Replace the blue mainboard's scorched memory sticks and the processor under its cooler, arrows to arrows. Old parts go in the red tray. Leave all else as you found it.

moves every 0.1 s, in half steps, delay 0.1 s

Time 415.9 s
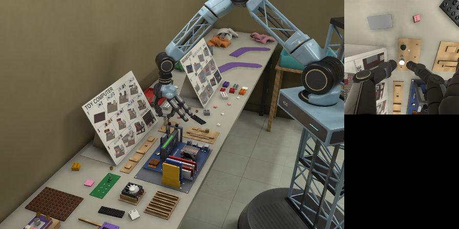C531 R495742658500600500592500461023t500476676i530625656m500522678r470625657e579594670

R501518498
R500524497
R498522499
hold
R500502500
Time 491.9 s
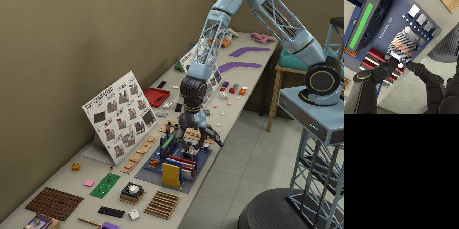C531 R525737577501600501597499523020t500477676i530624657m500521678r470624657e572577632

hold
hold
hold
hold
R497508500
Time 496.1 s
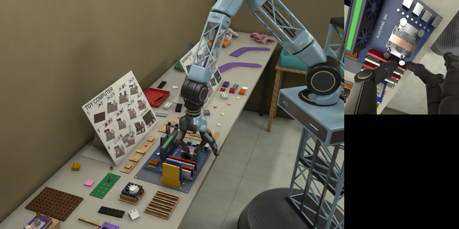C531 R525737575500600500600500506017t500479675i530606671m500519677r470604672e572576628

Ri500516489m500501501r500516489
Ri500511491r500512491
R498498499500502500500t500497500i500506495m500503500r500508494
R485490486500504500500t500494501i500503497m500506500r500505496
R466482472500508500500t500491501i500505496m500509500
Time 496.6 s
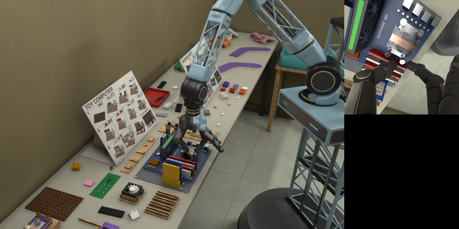C531 R523736574500600500600500504024t500475675i530621660m500523678r470623658e572576627

R445472456500512500500t500489500m500511500r500502499
R431464445500514500500t500488500m500511500
R426460439500516500500t500488500i500501499m500511500
R424460438500516500500t500488500m500511500
R423464437502516501500t500489500m500511500r500501499
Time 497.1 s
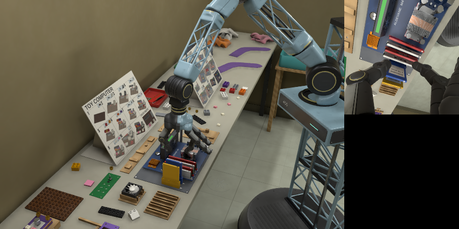C531 R508728562501600500600499492054t500461676i530625657m500538678r470624658e568579622

R421472435500516503500t500492500m500507500
R421494435499518502500
R421518438499518502500e451560455
R423536439500516503500
R426544439500516503500
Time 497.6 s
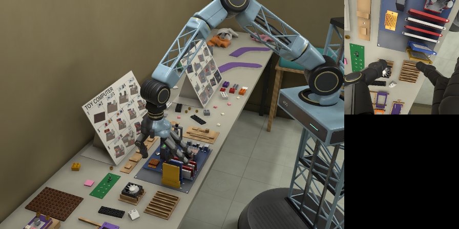C531 R484727543501600500597499475071t500452676i530625657m500546678r470623658e555594608

R426546439500516503500
R426548442500516503500
R433544447500514503500
R445538453500512503500
R466530475
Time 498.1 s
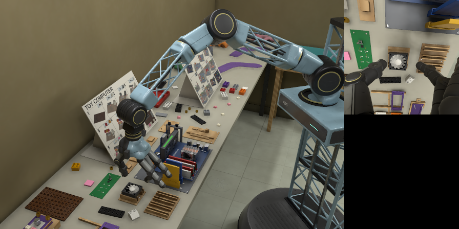C531 R466738528501600501592499462071t500452676i530625657m500546678r470623658e544615592

R488522493
R499510502
R502502501499500502500
hold
hold
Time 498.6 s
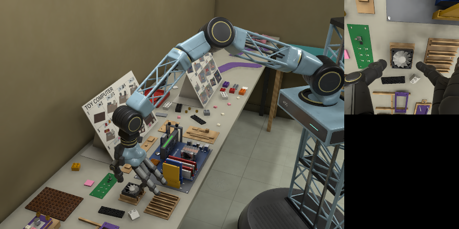C531 R464741527500600500592500461071t500452676i530625657m500546678r470623658e543617591

hold
hold
R500514500
R500530500
R501536498
R502530501
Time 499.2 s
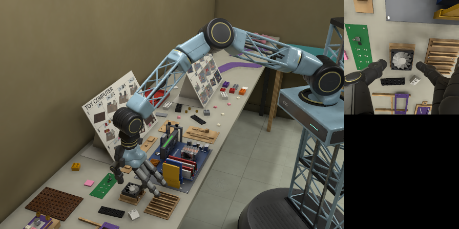C531 R464745527500600500592500461071t500452676i530625657m500546678r470623658e542620590

R502518501
hold
hold
hold
hold
Rt500502500m500498500
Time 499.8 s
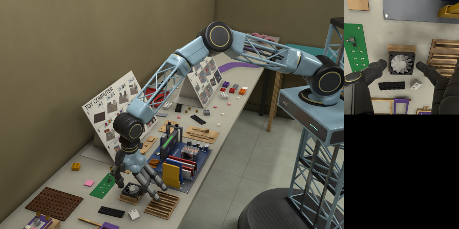C531 R464748527500600500592500461071t500452676i530625657m500546678r470623658e542621590

R500498500t500505500m500495500
hold
Rt500505500m500495500
Rt500505500m500495500
Rt500505500m500495500
Rt500505500m500495500
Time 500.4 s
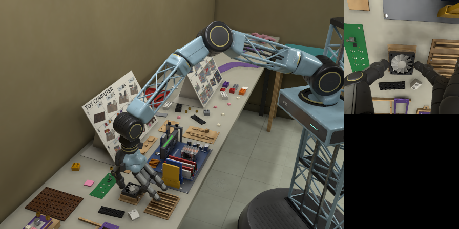C531 R464748527500600500592500461059t500457676i530625657m500540678r470623658e542621590

Rt500503499i500499500m500496499r500501499
R502498501t500507499i500496504m500489498r500498501
R502494501t500511498i500493506m500482496r500494505
R499486502t500512497i500492506m500481495r500492506
R502478504t500513497i500492506m500481495r500493505
R518458519i500492506r500496503
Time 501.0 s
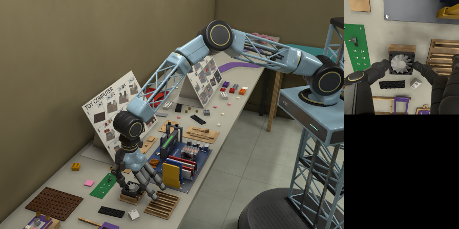C531 R465746527500600500592500461055t500460676i530615664m500537678r470610669e543619591

R538436536i500492505r500499500
R550420550i500492505r500501499
R555422557i500492505e541412561
R561432561i500492505r500503498
R570444570i500492505
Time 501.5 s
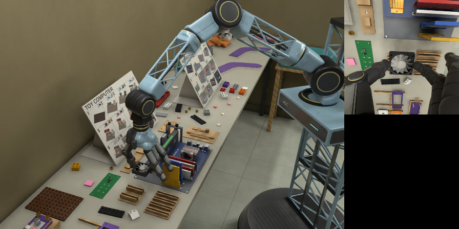C531 R478727540499600500592501461054t500460676i530603672m500537678r470604673e553596604

R577464573
R579480577
R580494580
R580500580
R580508580
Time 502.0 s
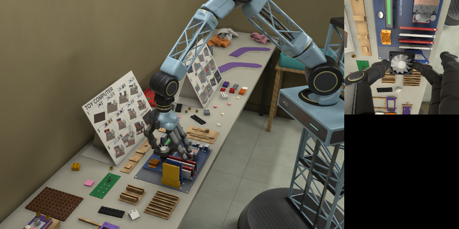C531 R499722561499600500592501461054t500460676i530598676m500537678r470605672e568579618

R580514580
R577526578
R575534574
R568540566
R556538555
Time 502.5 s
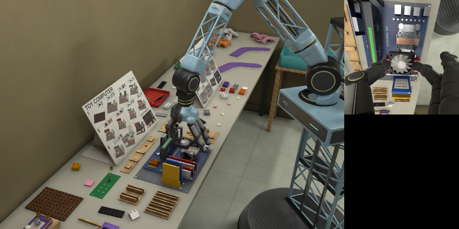C531 R519730581499600500592501461054t500460676i530598676m500537678r470605672e577571626

R533532533
R510522510
R500512500
hold
R500498500
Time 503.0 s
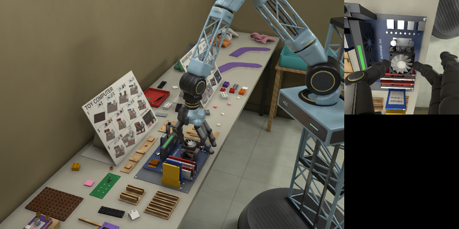C531 R523735586500600500592500461054t500460676i530598676m500537678r470605672e576572627

hold
R502500501
R502504507
R503508510
R502510507
R500512503
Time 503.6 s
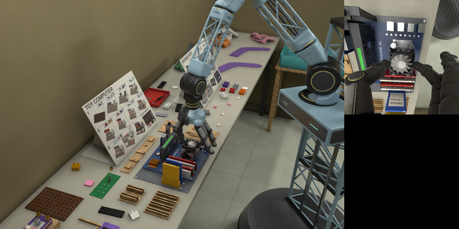C531 R524737587500600500592500461054t500460676i530598676m500537678r470605672e576572628

R500510500
R500508500
R502504501
R502502501
hold
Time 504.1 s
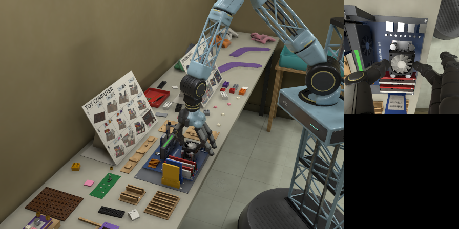C531 R524738587500600500592500461054t500460676i530598676m500537678r470605672e575573627

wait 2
R500502500
R500506500
R500506500
R500506500
R500506500
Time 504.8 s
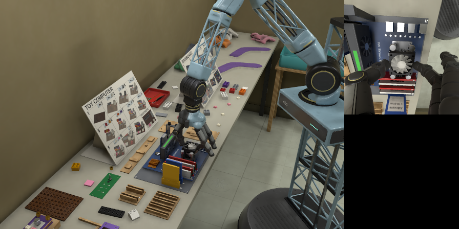C531 R524740587500600501592500461054t500460676i530598676m500537678r470605672e574574627

hold
R500502500
hold
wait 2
R500498500t500521494i500503498m500468490r500505497
Rt500533489m500453480
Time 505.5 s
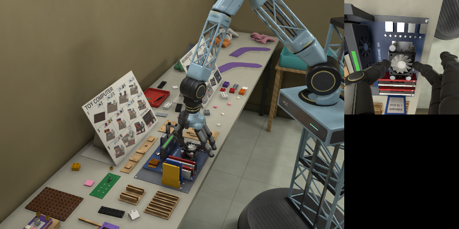C531 R524740587500600500592500461054t500460676i530598676m500537678r470605672e573575627

Rt500535488i500501499m500449478r500503498
R500502500t500535488i500498501m500449477
R500508500i500497501r500499500
R500514500i500497501
R500516500i500497501r500498501
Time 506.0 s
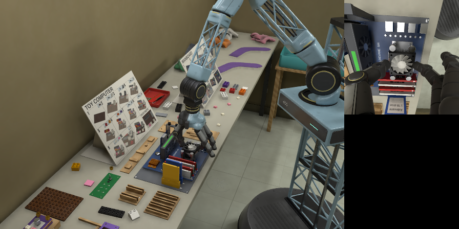C531 R524741587500600501592500461053t500461675i530597675m500537677r470608670e573575627

R500522500i500498501r500494503
R502522501
R503522500r500494503
Rr500494503
hold
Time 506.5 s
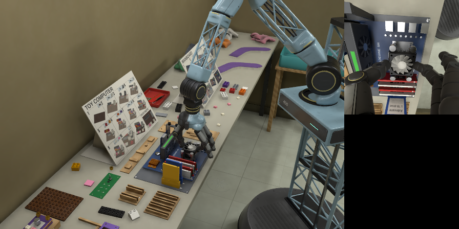C531 R524741587500600500592501461053t500462675i530595676m500538677r470602673e572575626

Rr500495502
hold
Rt500526492m500460486
R502514501t500509498m500485497r500501500
R502506501t500499500m500500501r500503499
R502502501r500502499
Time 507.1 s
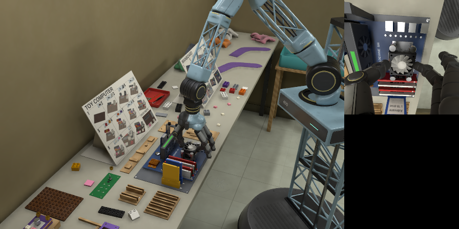C531 R524741587500600500592500461055t500460675i530595676m500539677r470597676e573575627

R503496500m500500501
Rt500499500
R500496500t500498500m500502499
R500498500t500494500i500510495m500506499r500509495
R500500500t500489500i500517491m500509500r500516491
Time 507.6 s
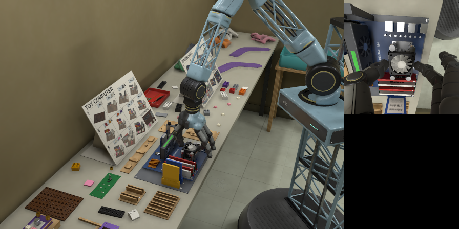C531 R524741587500600501592500461060t500458675i530595676m500541677r470598675e573575627

Rt500488501i500517490m500511501r500516490
R500498500t500489501i500516489m500510501r500515489
R500494500i500513490m500507500r500512491
R500490500t500496500i500510492
R500484500r500505496
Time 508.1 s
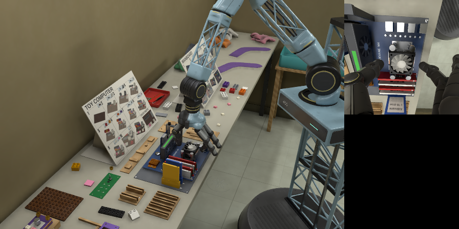C531 R524740587500600501592500461088t500444676i530622660m500555678r470622659e574574627

R500478500i500503497
R500472500
R506466502
R529456504
R555446507
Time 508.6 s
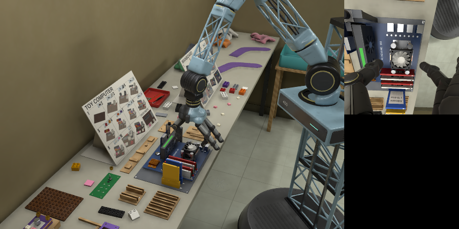C531 R525732587500600501592500461089t500443676i530624657m500555678r470624657e578570628

R570436510
R573436510
R560448507
R542464504
R520482503
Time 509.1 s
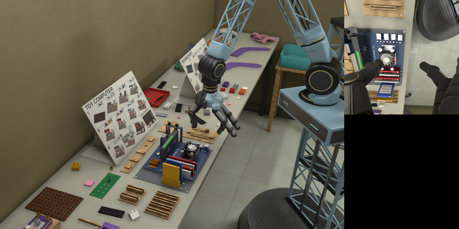C531 R543716589499600501592501461090t500443676i530625657m500555678r470624657e601555628

hold
hold
hold
R501500498
hold
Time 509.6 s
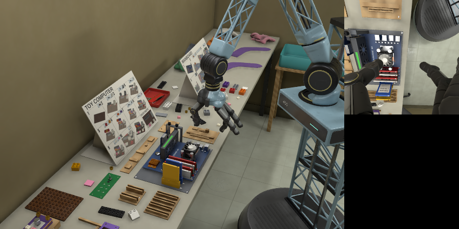C531 R544716590500600501592500461090t500443676i530625657m500555678r470624657e602554628

hold
hold
hold
hold
hold
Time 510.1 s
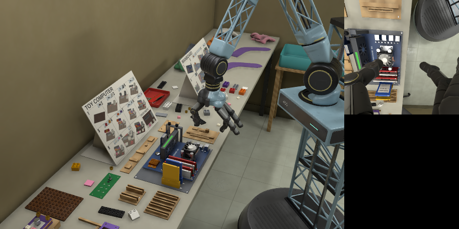C531 R544716590500600501592500461090t500443676i530625657m500555678r470624657e602554628

done
